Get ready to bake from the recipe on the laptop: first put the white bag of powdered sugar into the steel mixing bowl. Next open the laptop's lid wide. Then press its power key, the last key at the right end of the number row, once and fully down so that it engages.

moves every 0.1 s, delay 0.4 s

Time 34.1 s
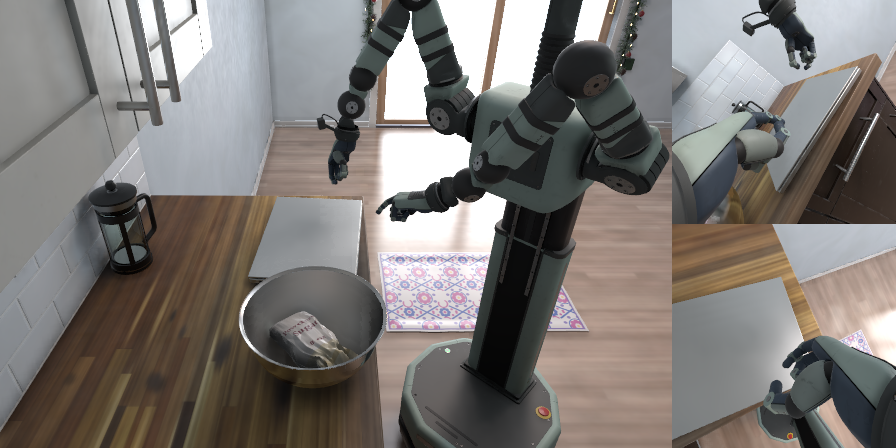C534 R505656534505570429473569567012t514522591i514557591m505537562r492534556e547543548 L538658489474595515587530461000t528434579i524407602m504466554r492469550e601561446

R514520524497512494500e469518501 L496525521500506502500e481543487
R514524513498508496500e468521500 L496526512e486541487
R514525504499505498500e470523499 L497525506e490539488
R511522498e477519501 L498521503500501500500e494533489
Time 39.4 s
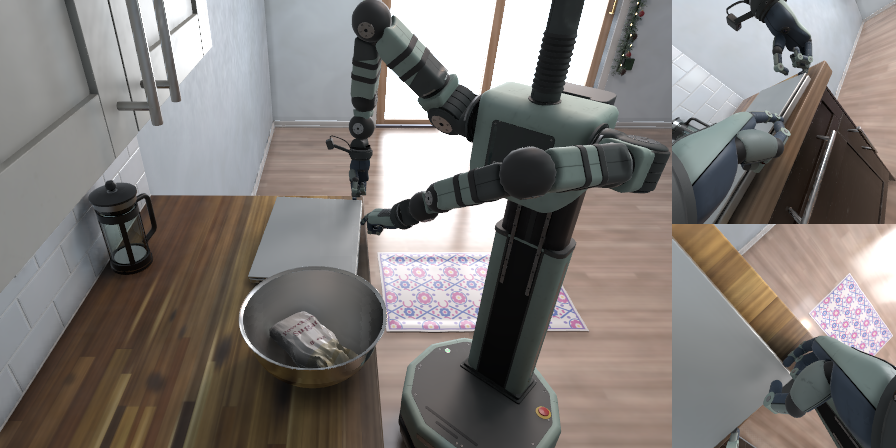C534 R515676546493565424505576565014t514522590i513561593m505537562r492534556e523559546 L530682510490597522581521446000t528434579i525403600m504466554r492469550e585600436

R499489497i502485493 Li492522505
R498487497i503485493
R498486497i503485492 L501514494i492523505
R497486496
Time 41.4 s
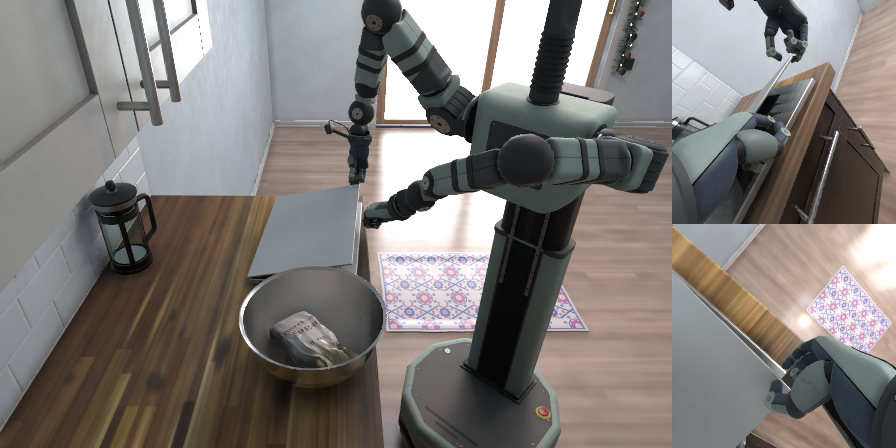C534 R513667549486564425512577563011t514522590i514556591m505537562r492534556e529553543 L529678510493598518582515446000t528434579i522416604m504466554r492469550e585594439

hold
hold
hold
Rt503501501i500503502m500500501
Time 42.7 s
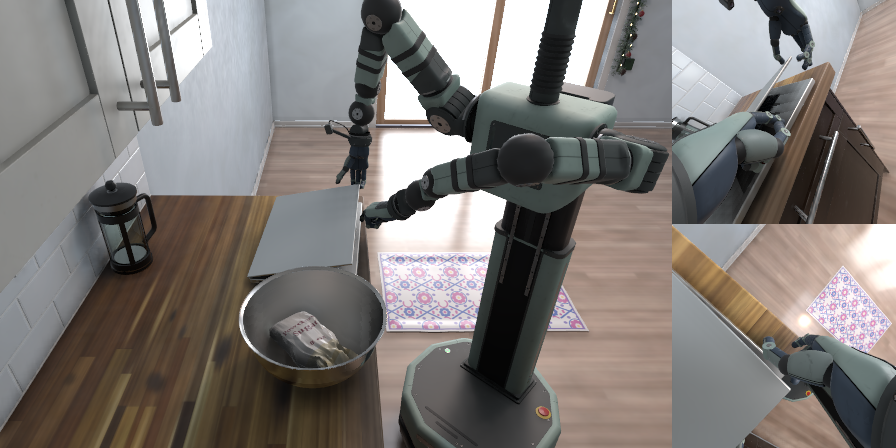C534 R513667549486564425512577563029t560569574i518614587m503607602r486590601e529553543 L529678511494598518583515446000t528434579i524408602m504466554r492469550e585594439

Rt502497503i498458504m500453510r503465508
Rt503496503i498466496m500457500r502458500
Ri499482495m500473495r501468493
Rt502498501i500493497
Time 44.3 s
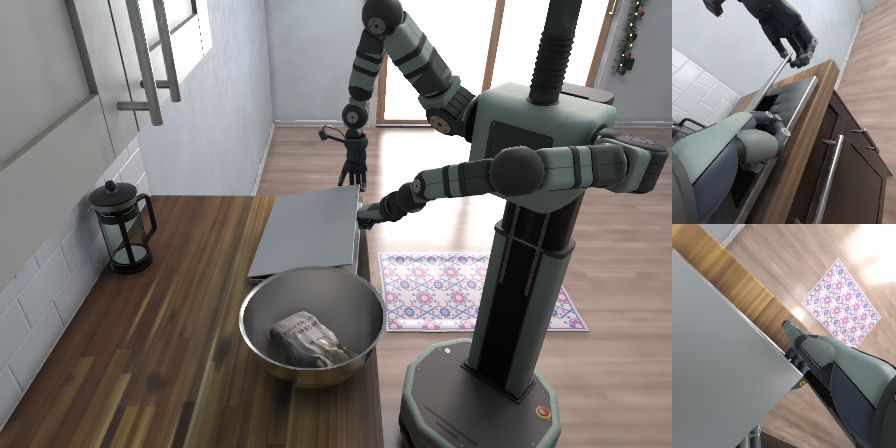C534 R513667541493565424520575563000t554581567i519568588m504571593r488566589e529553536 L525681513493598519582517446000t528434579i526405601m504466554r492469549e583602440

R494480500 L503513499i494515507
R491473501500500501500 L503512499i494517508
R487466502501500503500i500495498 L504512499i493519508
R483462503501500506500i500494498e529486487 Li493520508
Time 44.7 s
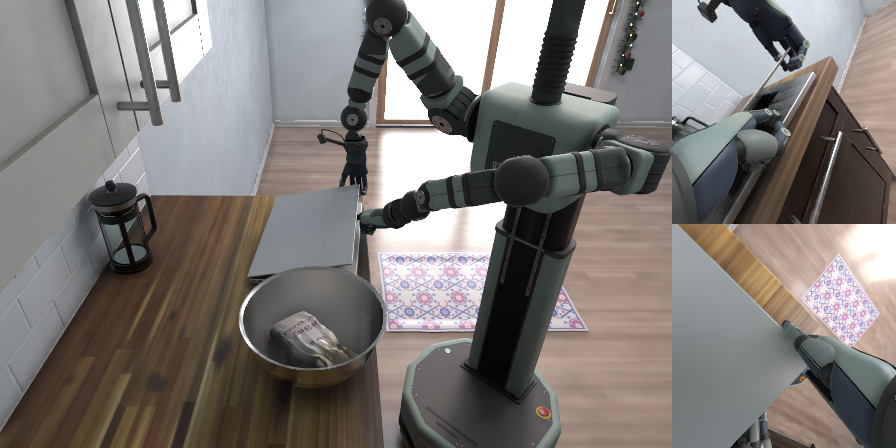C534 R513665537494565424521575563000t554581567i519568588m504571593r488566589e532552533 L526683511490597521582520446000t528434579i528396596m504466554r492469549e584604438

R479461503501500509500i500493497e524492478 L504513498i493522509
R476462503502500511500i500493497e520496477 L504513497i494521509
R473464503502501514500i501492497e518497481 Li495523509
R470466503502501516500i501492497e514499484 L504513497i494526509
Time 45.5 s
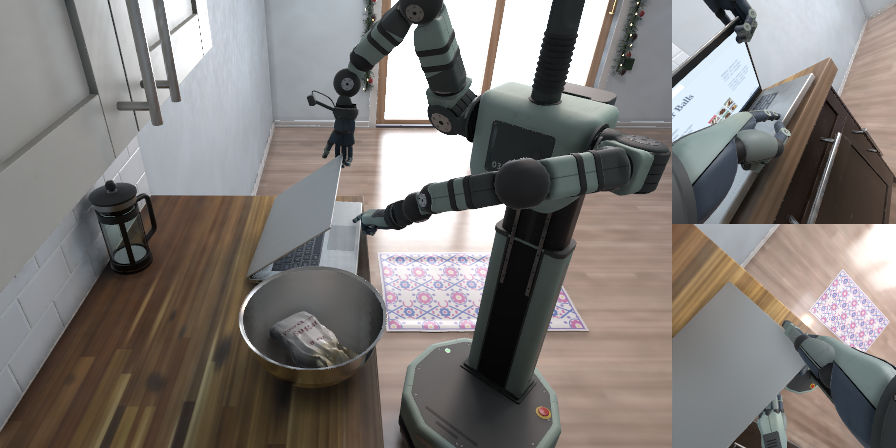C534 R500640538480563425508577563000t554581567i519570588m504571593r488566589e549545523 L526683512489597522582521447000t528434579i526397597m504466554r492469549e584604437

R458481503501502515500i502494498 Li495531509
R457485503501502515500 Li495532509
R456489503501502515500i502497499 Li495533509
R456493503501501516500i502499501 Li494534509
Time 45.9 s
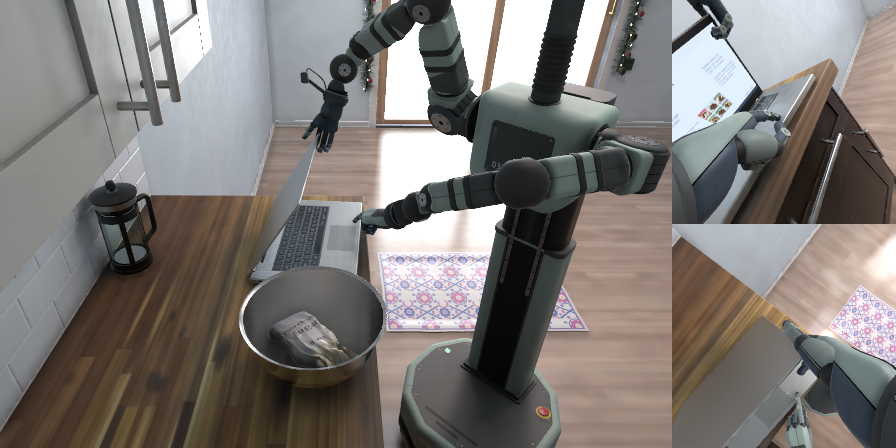C534 R485629539464558427493576564000t554581567i519567587m504571593r488566589e550544523 L526683512489597522582521447000t528434579i525399597m504466554r492469549e584604437

R456498503501501516500i502500501 Li494535508
R455502503500502515500t500499500i502501502 L505515496i494535508
R456505503500502515500i502502501 Li494536508
R458509503500501515500i502503502 Li494537508
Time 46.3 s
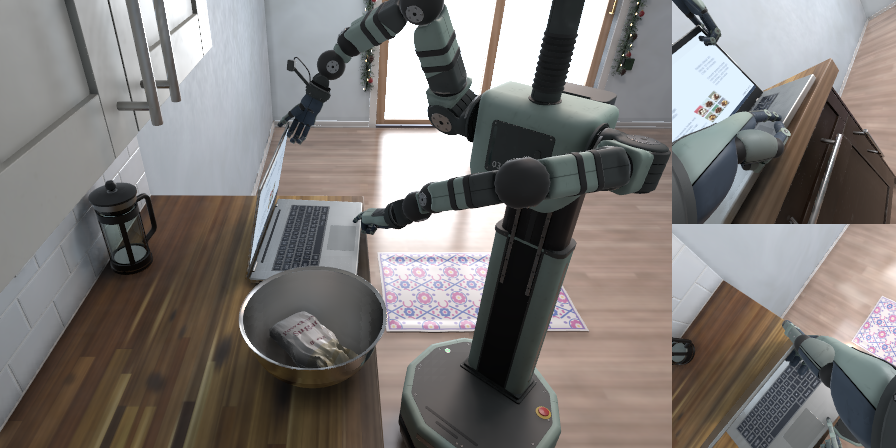C534 R468624541451550429481574565000t554581567i519563586m504571593r488566589e544546525 L526683512489597522582522447000t528434579i525399598m504466554r492469549e584604437

R462511503500501514500t499500500i502504501 Li494538507
R466513503500501513500t500501500
R470514503500501512500i501504501
R474514502500501511500i501503501m501500501 Li494538506
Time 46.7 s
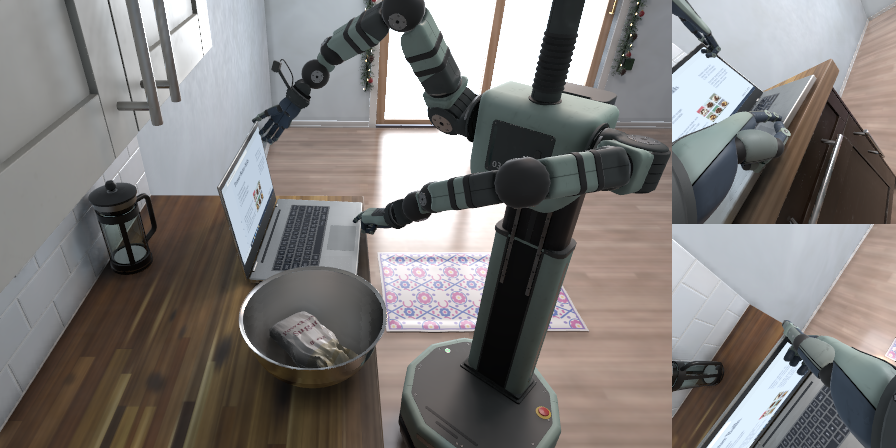C534 R451625542440539430468568566000t554580567i520563587m504571593r488566589e534552528 L526683512489597523582522447000t528434579i525400599m504466554r492469549e584604437

R477512501500500508500i499501500
R480511501500500505500i498500500m502502501
R486509501m502503501 Li495538506
R492505500m502504501
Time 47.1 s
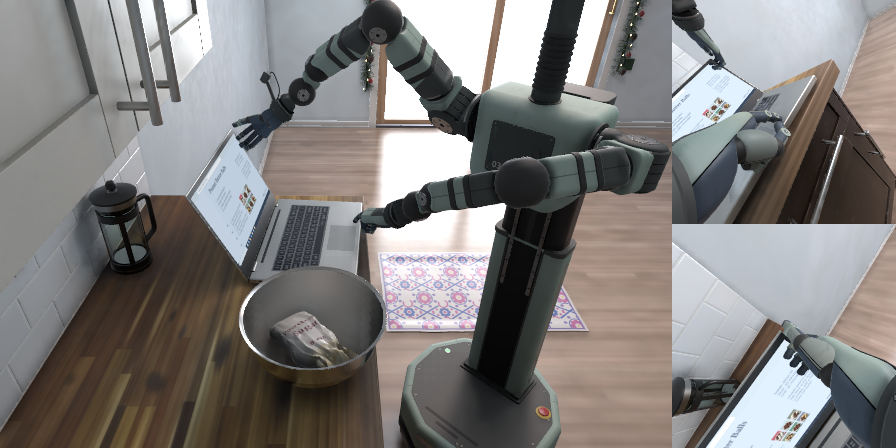C534 R438630543433528432459563566000t555580567i521567588m503569592r488566589e524559530 L526683512489597523582522447000t528434579i525402599m504466554r492469549e584604437

Rm501505502
R499501500
Rm501505501
R503498500502498500500m500505501
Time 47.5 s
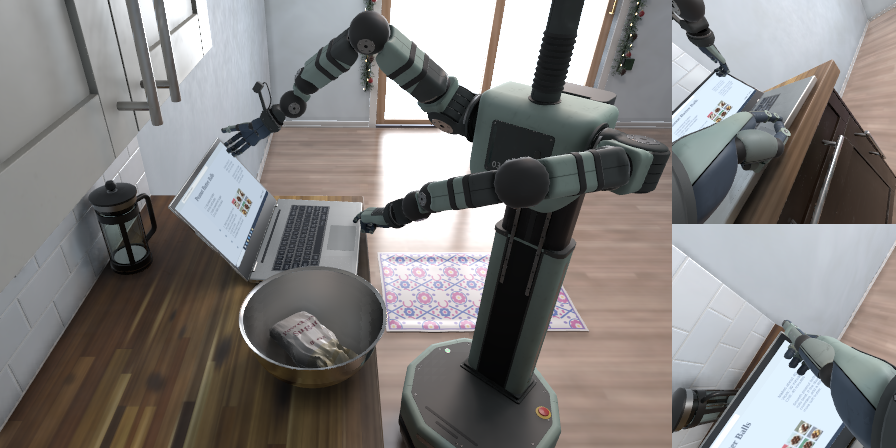C534 R431634544431525432456560567000t554581567i519568588m504568593r488566589e520563532 L526683512488597523582522447000t528434579i525402599m504466554r492469549e584604437

R510493500505497498500m500506501
R518488499509495497500m500503500 L507510495
R524486498513493496500m499499499 L507498495
R526490498515492496500m499497499 L510483492i494535506
R525495498516492495500 L514470487496500497500i495530503
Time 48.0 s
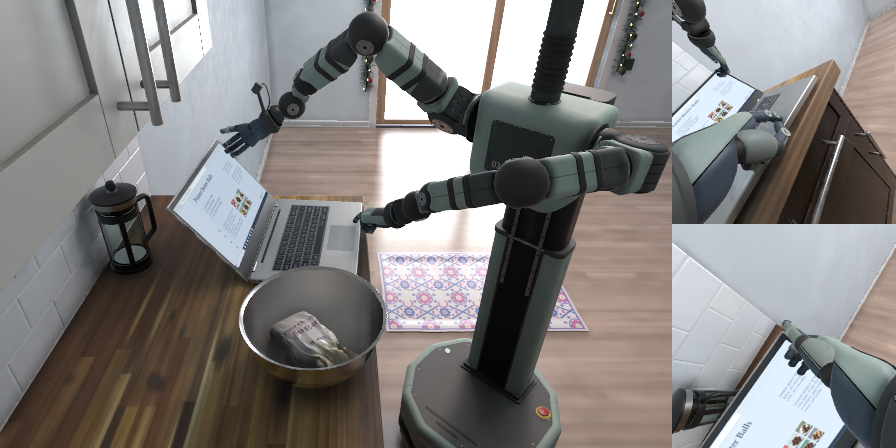C534 R432634543432526432455559567000t554581567i519568588m505572594r488566589e522562531 L526683512489597523582522447000t528434579i525402599m504466554r492469549e584604437

R523501498516492495500 L519463481498500501500i498511500
R520506498516492495500 L525464474499500505500t499499499i503482498e526472471
R519511499516492495500 L530469469500500506500i504475497e532479464
R517514499516492495500 L532474468500500506500i504478496e536484463
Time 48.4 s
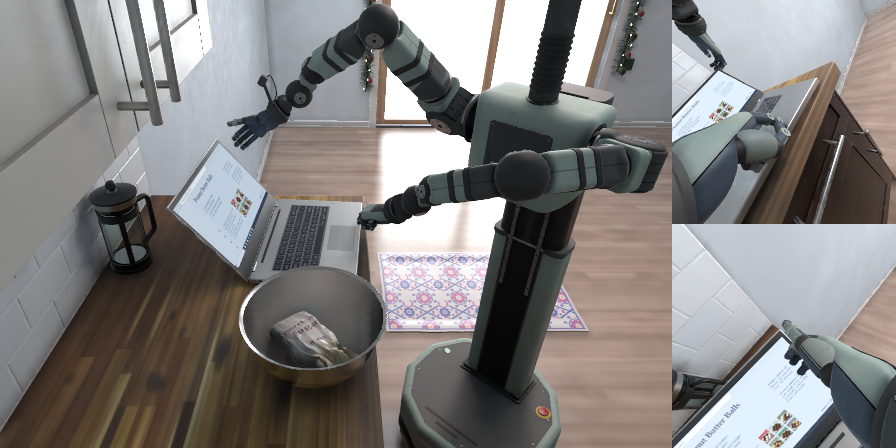C534 R441630543441543432452549573000t554581567i519568588m504572593r488566589e529557524 L528678510492598519582517446000t528435580i521430606m504466554r492469549e586596435

R516516499516492494500 L530476468500500506500i502490497e538486466
R516517499516493494500 L527480471500500506500i501496499
R516516499516492495500 L524481475501500506500
R517516498516492495500 L522484478501500505500i500499500
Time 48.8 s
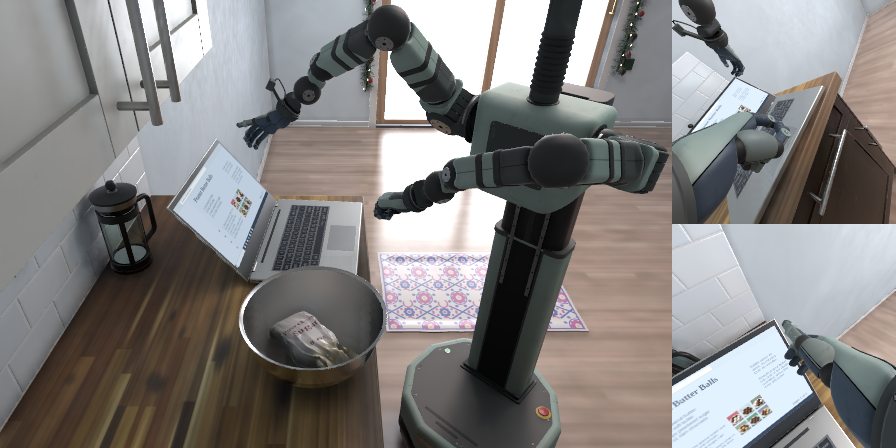C534 R449634542452562438446535577000t554581567i519568588m504571593r488566589e532558517 L538663499485597519581523446000t527435580i523415604m504466554r492469549e599586422

R517516498515492495500 L519486481500501504500
R516516498515493495500 L516489484500501503500
R516516499516492495500 L512492489500500502500
R516516498516492495500e507520474 L506496495
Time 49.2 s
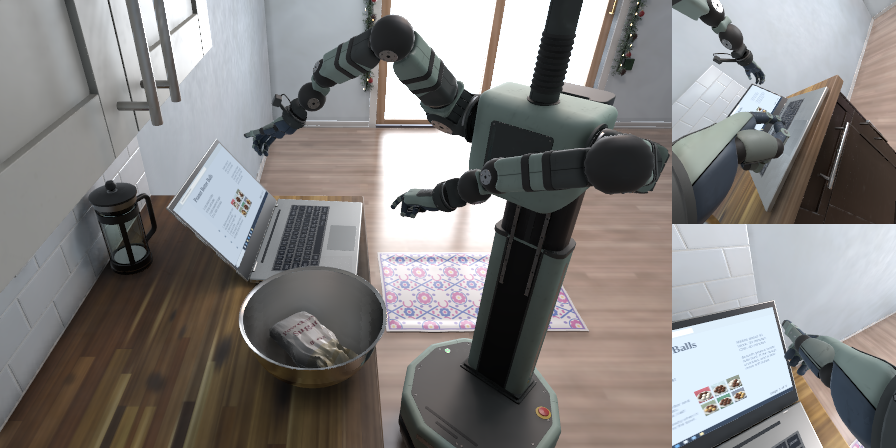C534 R456642542464579450440521577000t554581567i519568588m504571593r488566589e533562508 L548655487476595520579531447000t527434579i524408602m504466554r492469549e614582410

R516516498516492495500 L502499499
R516517498516492494500
R515516499515493495500
R515515499514493495500
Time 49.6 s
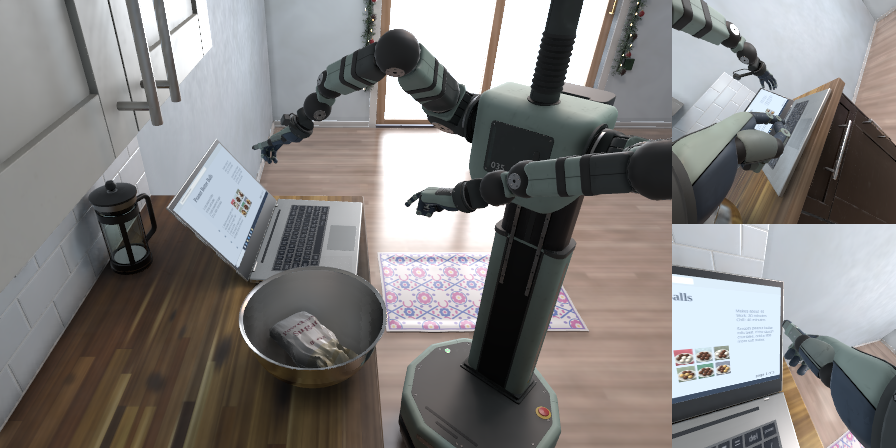C534 R463649541475591466432509573000t554581567i519568588m504571593r488566589e535568499 L553650481472594520577534446000t527434579i524408602m504466554r492469549e623581407

R514514498513493496500e509512486
R513513498512494496500e509505491
R512511499511495497500e508503493
R510509499509496497500e507505493
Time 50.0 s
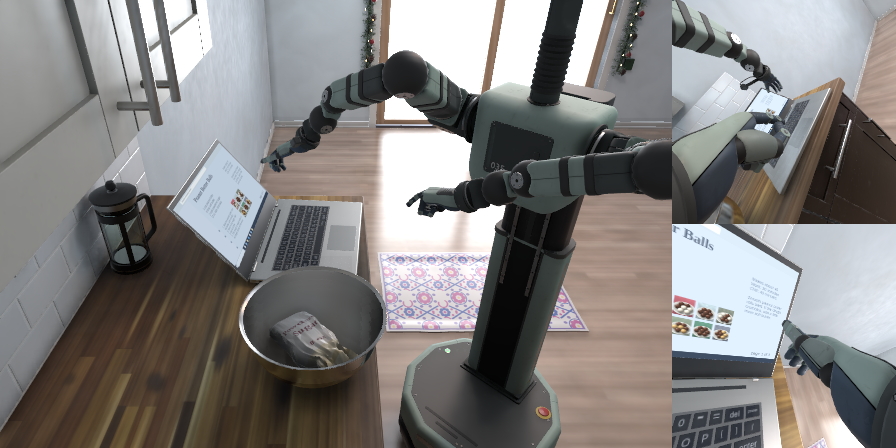C534 R469656541485598485425499566000t554581567i519568588m504571593r488566589e539576490 L553650481472594519577534446000t527434579i524408602m504466554r492469549e623581407

R507506499507497498500e505505494
R504503500e502503497
Re500501499
hold
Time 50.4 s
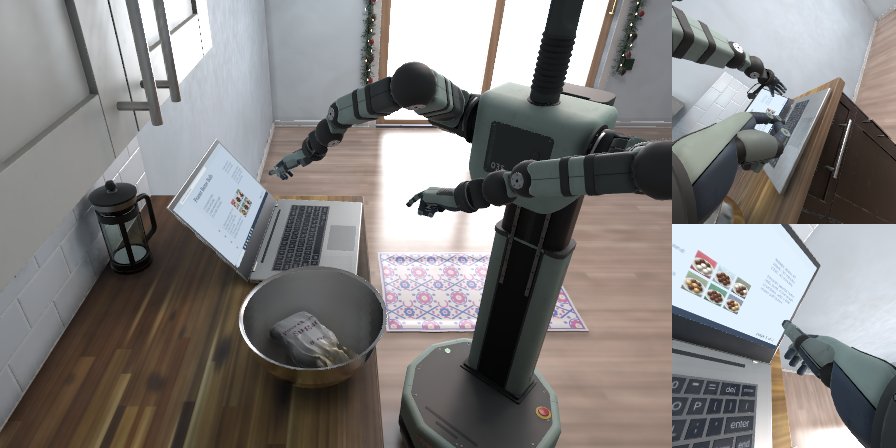C534 R474662541491600501420492559000t554581567i519568588m504571593r488566589e543578487 L553650481472594519577534446000t527434579i524408602m504466554r492469549e623581407

hold
hold
hold
Rt499500500i500507504m500502502r500500501
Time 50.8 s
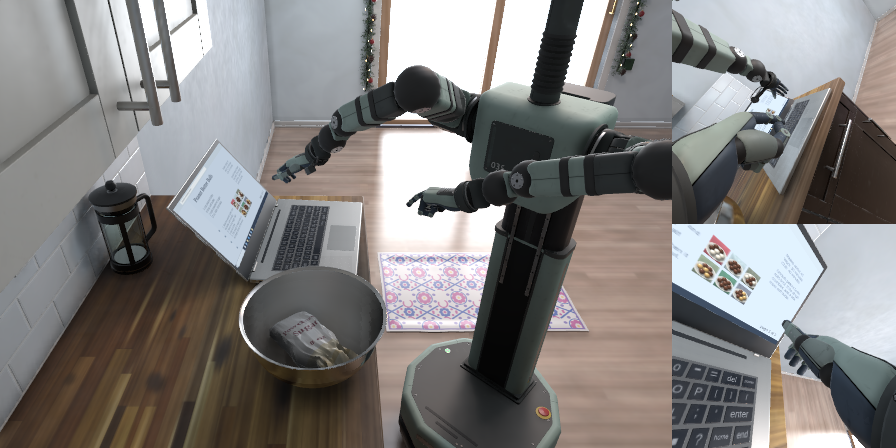C534 R475663541493600505418491557000t554581567i519568588m504571593r488566589e543578486 L553650481472594519577534446000t527434579i524408602m504466554r492469549e623581407

Rt497503498i501523507m500517507r500507505
Rt494505498i502538502m500535507r499527508
Rt496505497i503542490m500548494r498541502
Rt494504498i502529487m500537488r497542491
Rt496503498i501514490m500518489r498528486
Rt498502499i500502498m500507494r499509493
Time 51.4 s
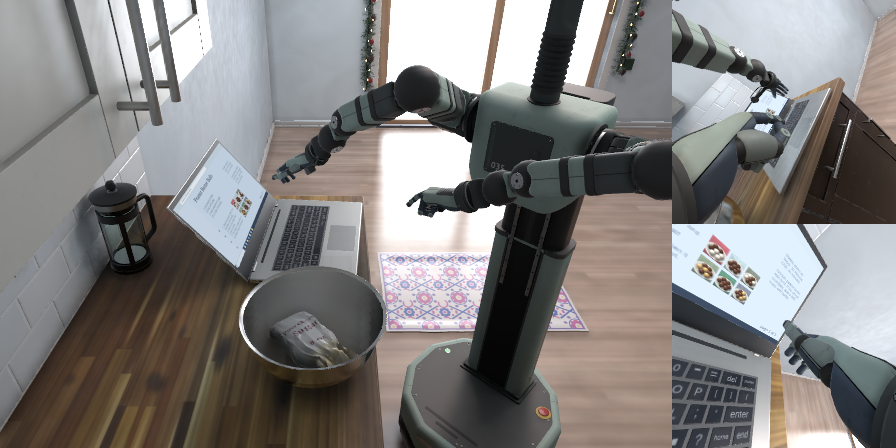C534 R475663541493600505418491557000t552583565i520591596m504589601r488576595e543578486 L553651481472594519577534446000t527434579i524408602m504466554r492469549e623581407

Rt501498502i497490509m500497502r500502498
Rt500488508i492467522m499466516r501484510
Rt494476511i492442522m500426504r503442511
Rt484466507i496436512m502421474r506420483
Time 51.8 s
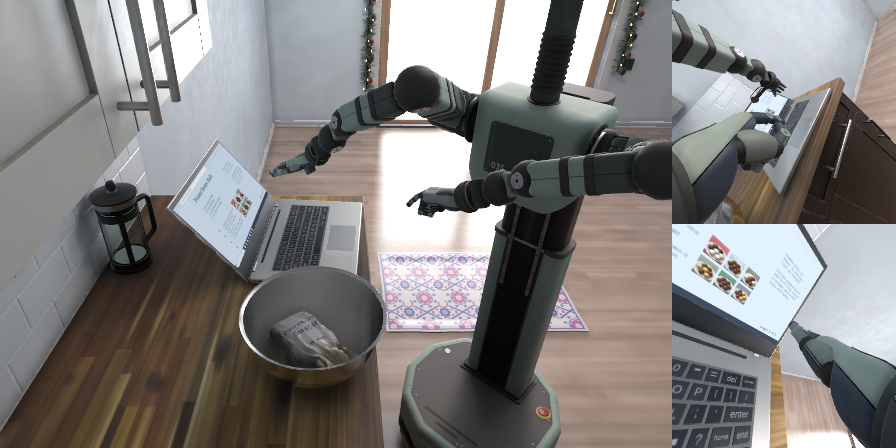C534 R475663541493600505418491557022t547587563i522619583m504625590r485618586e543578486 L553651481472594519577534446000t527434579i524408602m504466554r492469549e623581407

Rt475462497i500452501m502449458r505437462
Rt480472496i501474496m502482468r504473460
Rt487485497
Rt495495498i500497499m500499496
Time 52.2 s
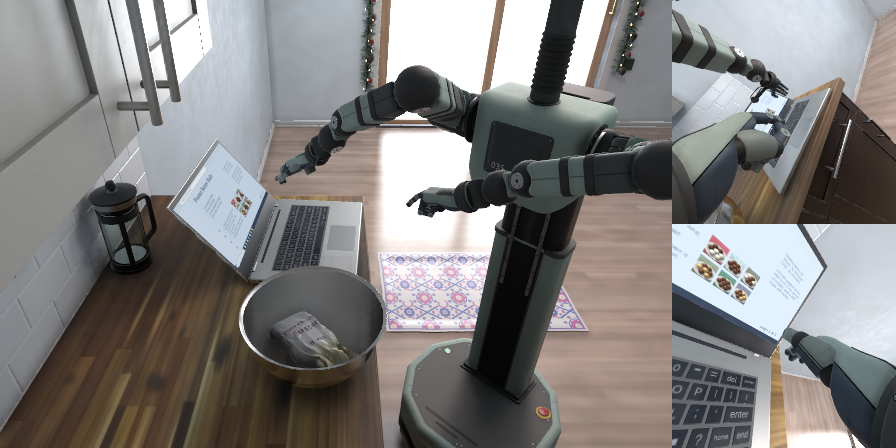C534 R475663541493600505418491557000t540567574i514565608m503554595r488561597e543578486 L553651481472594519577534446000t527434579i524408602m504466554r492469549e623581407

R500501501t498498498i499501501r500500497
R499509502t499498498e492503503
R497517503i500499500e486503507
R496521503t499499499e483504509
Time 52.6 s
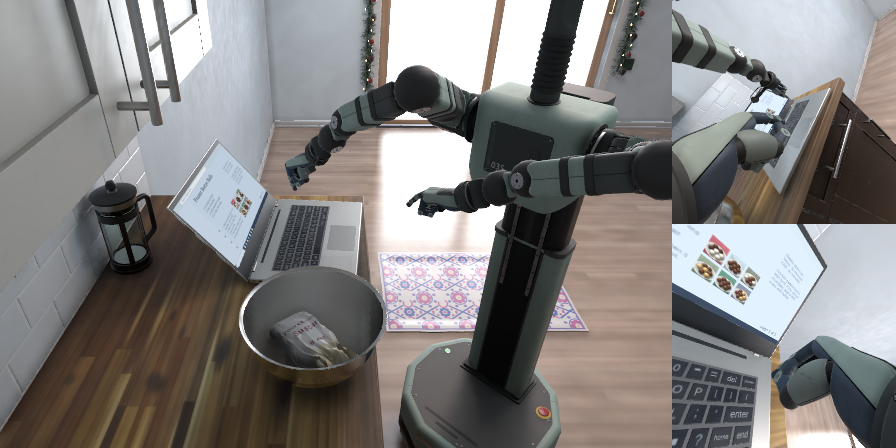C534 R475663541493600505418491557000t520540569i515541605m505537563r492534557e543578486 L553651481472594519577534446000t527434579i524408602m504466554r492469549e623581407

R497521503t499499500e483505509
R500518502t499499500i500499500
R501514501
R501510500
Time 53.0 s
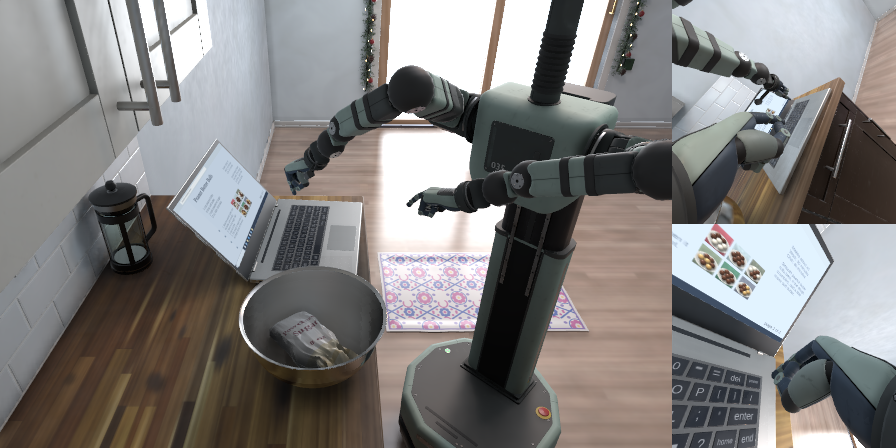C534 R474669541493600505418491557000t519538567i514541605m505537562r492534555e538579489 L553651481472594519577534446000t527434579i524408602m504466554r492469549e623581407

R501508500
R501507501
R501506501
R502506500
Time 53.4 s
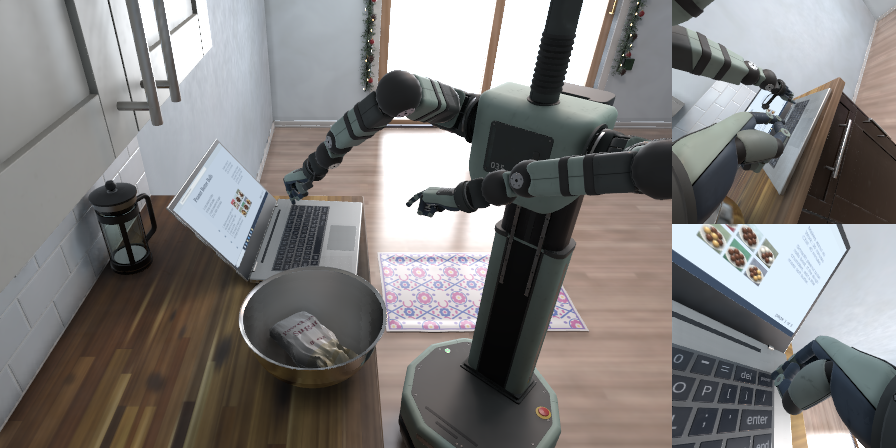C534 R473676542493600505418491557000t518537567i515540604m505537562r492534555e534583490 L553650481472594519577534446000t527434579i524408602m504466554r492469549e623581407

hold
hold
R502494500
R502480500i500503501
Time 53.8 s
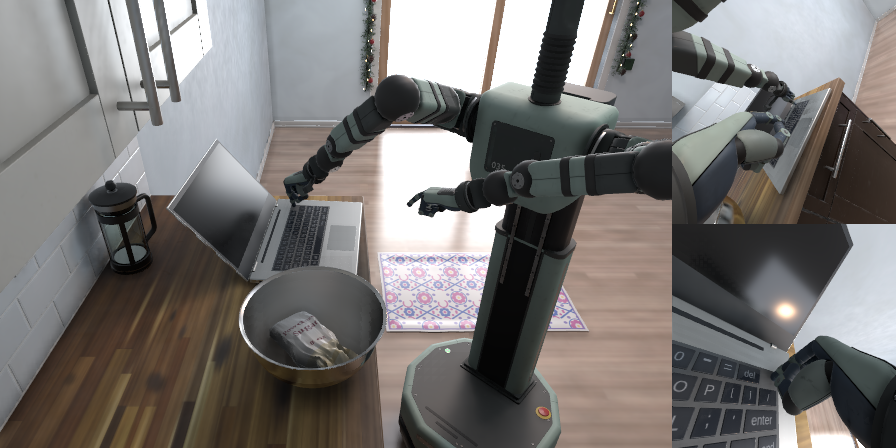C534 R473677542492599506419490557000t518537567i515538604m505537562r492534555e534584489 L554650481472594519577534446000t527434579i524408602m504466554r492469549e623581407

R503464501e513465511
R508457501e519458514 L502499501500500501500
R513457500i500501500e523457517 L503499501
R515462499500499500500e525460519
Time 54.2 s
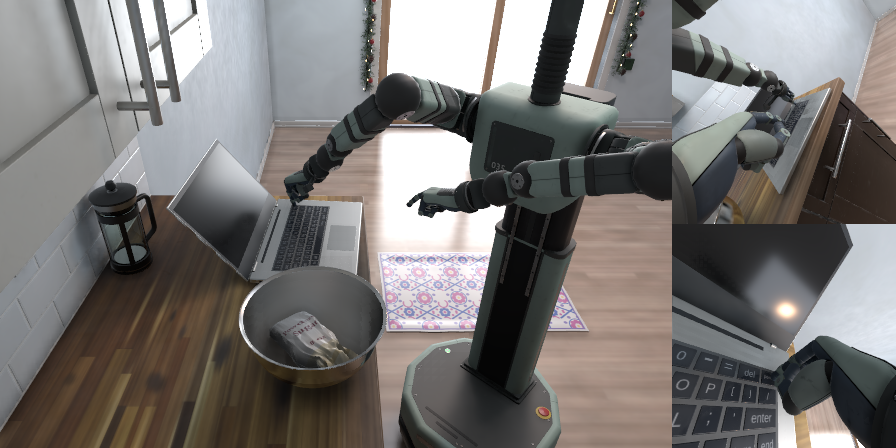C534 R473674542493600505418491557000t518537567i515539604m505537562r492534555e535581490 L553651481473594520577534446000t527434579i524408602m504466554r492469549e623581407

R515467499e524463522
R514472499i499501500e523468523
R513477499e521474521
R511481500e517481518
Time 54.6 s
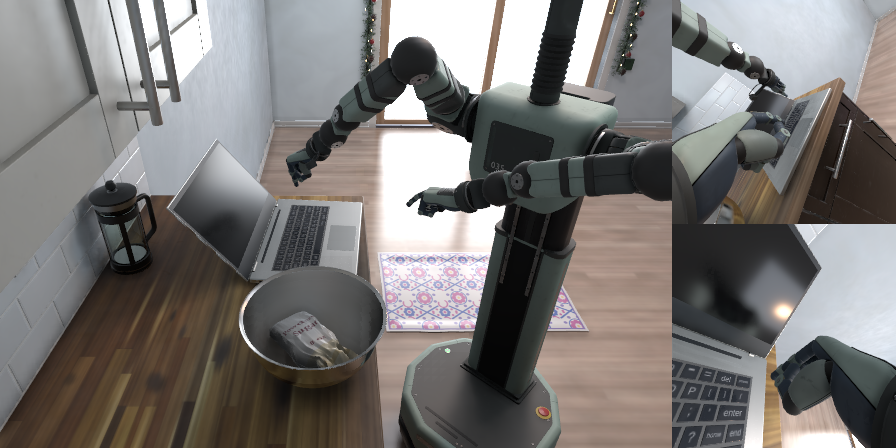C534 R477657542492600505418491557000t518537567i515538604m505537562r492534555e545563497 L553650481472594520577534446000t527434579i524408602m504466554r492469549e623582407

R507488500i499504501e510490510
Re503497503
hold
Ri500501501
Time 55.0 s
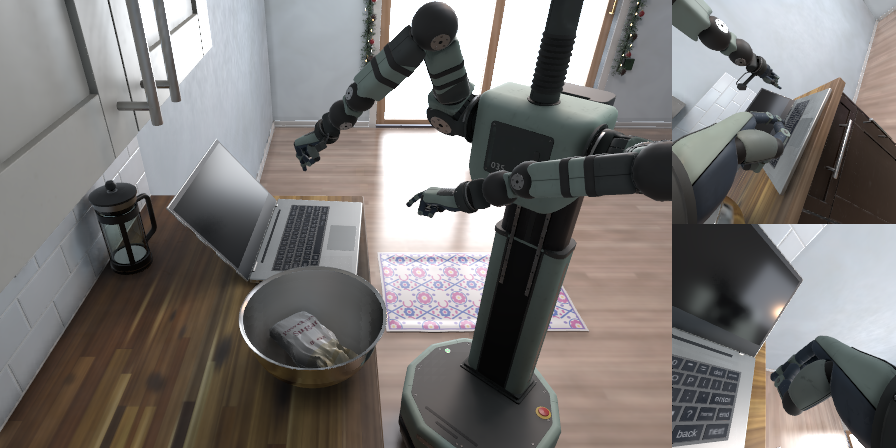C534 R483647541493600505418491557000t518537568i515538604m505537562r492534555e554551506 L553651481472594520577534446000t527434579i524408602m504466554r492469549e623582406

hold
hold
Ri500501500
hold
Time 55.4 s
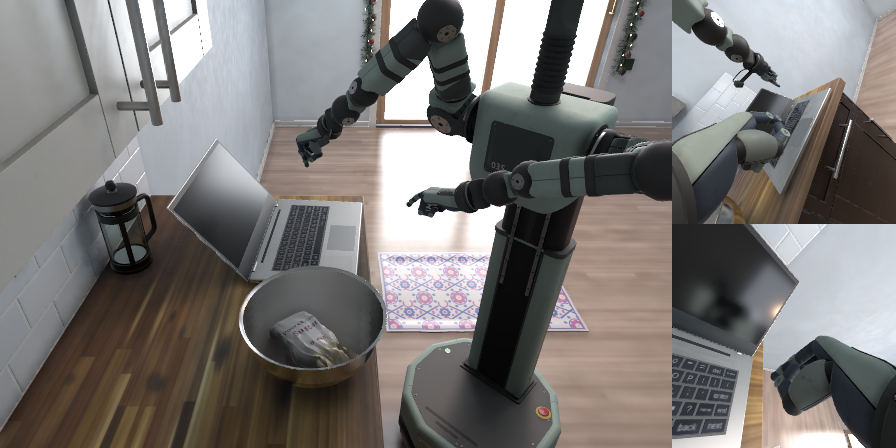C534 R483646541493600505418491557000t518537568i515539604m505537562r492534555e555550507 L553651481472594520577534446000t527434579i524408602m504466554r492469549e623582406

hold
Ri500499500
hold
Ri500499500
Ri500501500
hold
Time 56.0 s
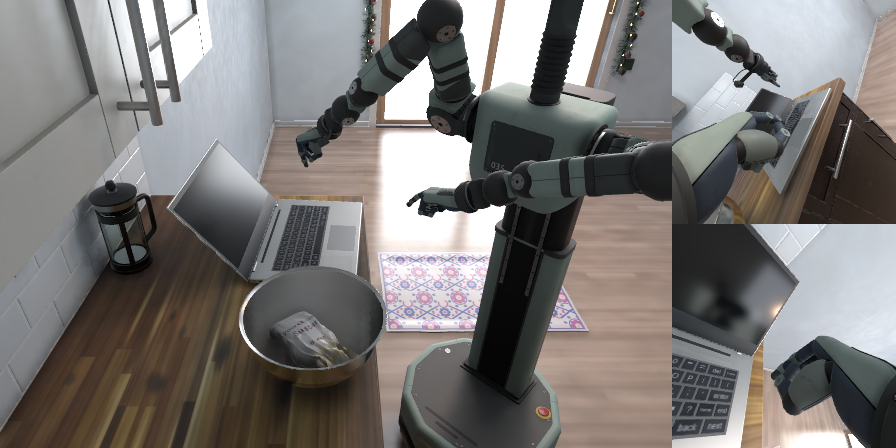C534 R483646541493600505418491557000t518537567i515540604m505537562r492534555e555550507 L553651481472594520577534446000t527434579i524408602m504466554r492469549e623582406

hold
Ri500501501
hold
hold
Ri499501500
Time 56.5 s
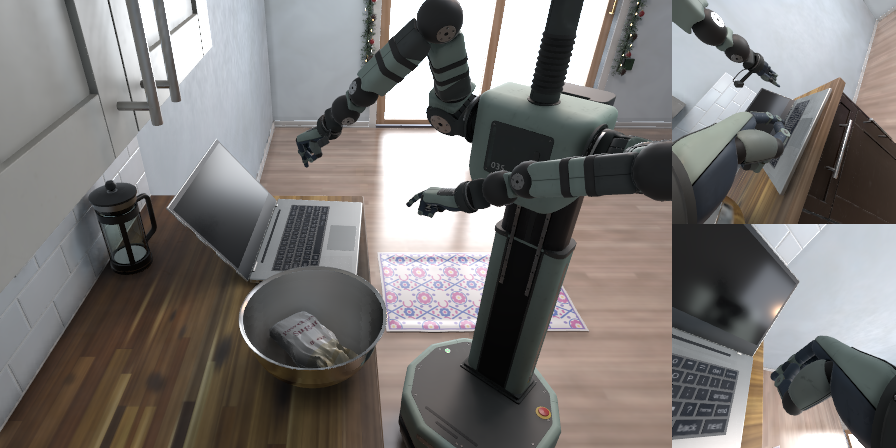C534 R483646541493600505418491557000t518537568i515538604m505537562r492534555e555550507 L553651481472594520577534446000t527434579i524408602m504466554r492469549e623582406

done
